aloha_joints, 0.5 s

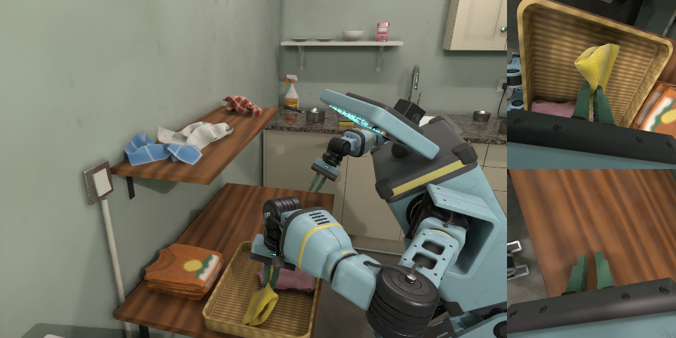R joints 88 88 -55 140 87 -51 -35, 420 -262 878, 42 48 -77, 91 -17 38, 14. L joints 136 73 -93 118 92 -90 135, 469 362 897, 14 -1 -99, 99 0 14, 8. Torso joints 309. Base. Camera 321 1062 1491, 24 -90 -37, -97 -26 -1
[2.368, 1.267, -1.627, 2.058, 1.602, -1.568, 2.356, 0.07, 1.529, 1.542, -0.957, 2.442, 1.523, -0.884, -0.602, 0.13, 0.309, 0.000, 0.000, 0.000]

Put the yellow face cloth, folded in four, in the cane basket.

[2.329, 1.321, -1.633, 2.141, 1.633, -1.597, 2.384, 0.07, 1.529, 1.541, -0.957, 2.442, 1.523, -0.885, -0.601, 0.13, 0.309, 0.000, 0.000, 0.000]
